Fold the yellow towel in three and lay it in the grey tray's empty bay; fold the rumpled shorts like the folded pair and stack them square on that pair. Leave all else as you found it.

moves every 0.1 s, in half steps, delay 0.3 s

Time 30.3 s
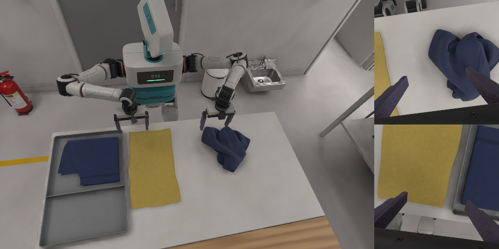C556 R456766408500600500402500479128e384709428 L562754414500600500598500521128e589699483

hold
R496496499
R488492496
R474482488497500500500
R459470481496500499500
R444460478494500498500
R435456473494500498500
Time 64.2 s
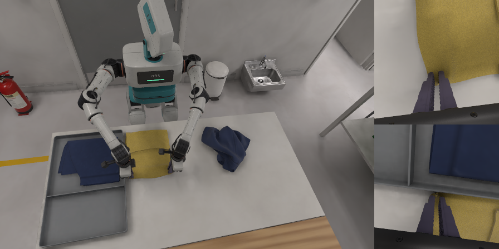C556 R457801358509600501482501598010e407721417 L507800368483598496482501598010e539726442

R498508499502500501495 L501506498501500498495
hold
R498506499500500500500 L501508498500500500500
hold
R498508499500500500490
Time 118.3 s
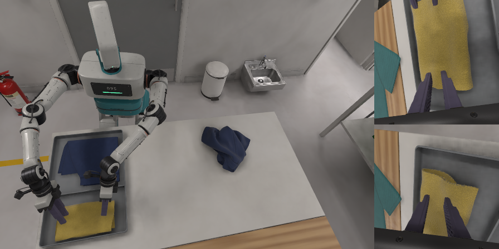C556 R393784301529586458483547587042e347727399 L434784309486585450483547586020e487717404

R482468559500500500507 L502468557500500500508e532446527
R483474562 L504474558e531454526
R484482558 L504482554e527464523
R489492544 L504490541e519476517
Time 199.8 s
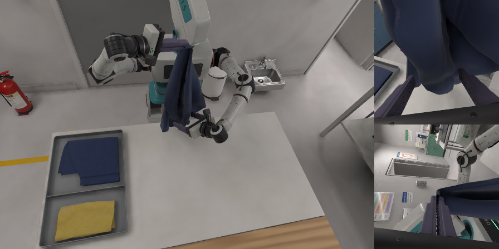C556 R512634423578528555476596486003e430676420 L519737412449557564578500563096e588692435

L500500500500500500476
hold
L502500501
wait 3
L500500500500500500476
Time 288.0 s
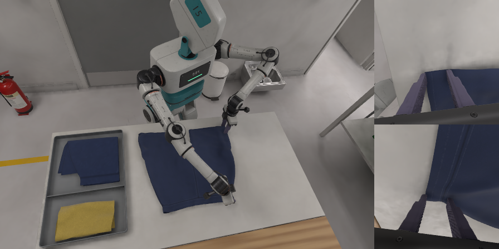C556 R591800336546588509479500598044e510727383 L590801442501600500520500402044e631692490

hold
R499508502502500501494 L501504498502498501493
hold
R499510504500500500490 L501504496500500500490
R498508506 L502504494
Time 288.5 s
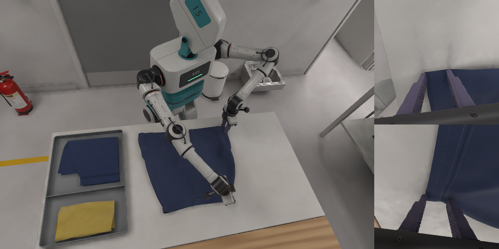C556 R591800336546588510479500598044e511727384 L590801442501600500521500402044e631693490

R497508508500500503492 L502506494500500500492
R498510506 L502506494
R498510506502500501494 L502504494500500500495
R497510508 L502506494
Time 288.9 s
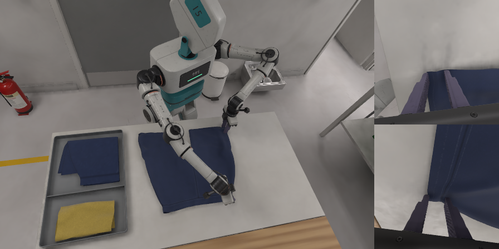C556 R591800337546588509480500598027e507727382 L590801441500600500521500402027e631693490

R497510508502500501495 L502506494500500500494
R497510508
R498510506500498503493 L502506494500500500494
R498510506 L502506494
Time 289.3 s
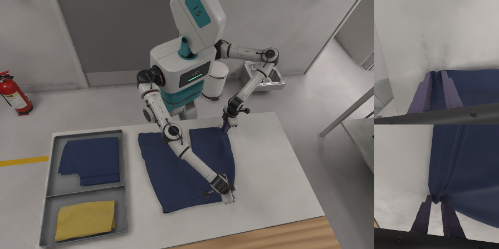C556 R591800338547588509480500598017e505727381 L591801440500600500521500402016e631693489

R498512506502500501497 L502506494500502500497
R497510508 L502506494
R497512508 L502506494500500500495
R497512508 L503506492
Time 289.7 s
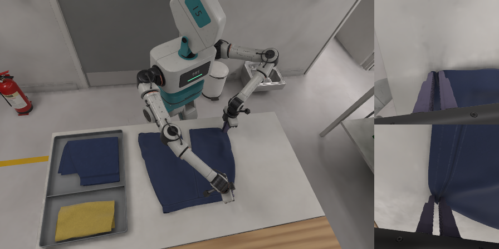C556 R591800339546588509480500598007e504726380 L591801440500600500521500402007e630693489

hold
hold
R499512504
hold
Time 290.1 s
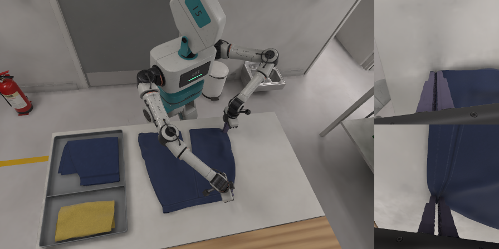C556 R591800339547588509480500598007e502726379 L591801439500600500521500402004e630694489

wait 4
R498508503499498502500 L501500498500504500500
R498502503496494502500 L501492498500508500500
R498490503490490503500 L500478497500516500500
R494478501484488501500 L495462496498524499500
R491462498481486498500 L490448497500530500500
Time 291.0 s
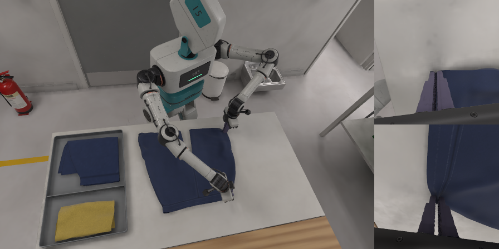C556 R591800340546588509479501598007e501726379 L591801439500600500519500402004e630693489

R488456499480484500500 L484442498500532500500
R487454497479484501500 L478438496499534502500
R482456497479484501500 L474438495499534502500
R478456496479484501500 L469440494502534501500
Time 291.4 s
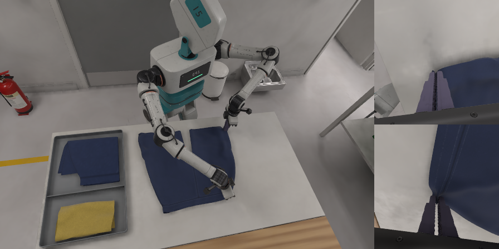C556 R589794339546589503470513594006e494720375 L590792438500600500500500400004e630688491

R476456495480484503500 L465440493502534501500
R472458494480484503500 L463442492500532503500
R469460494480486503500 L459446491499532502500
R469462494480486503500 L454448490499532502500
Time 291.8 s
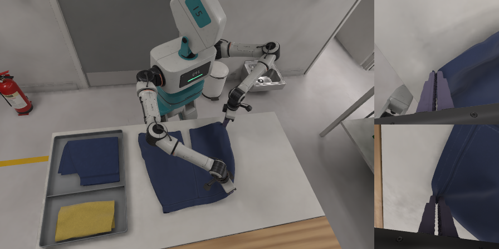C556 R585784339545589493458527587006e486713373 L583778437499600500475499403004e628683492

R468462493480486503500 L452448491499532502500
R466466492481486505495 L452452491500530503500e478478483
R463468492481486505500 L450456490500530503500
R462470494482486504500 L446458489498530503500
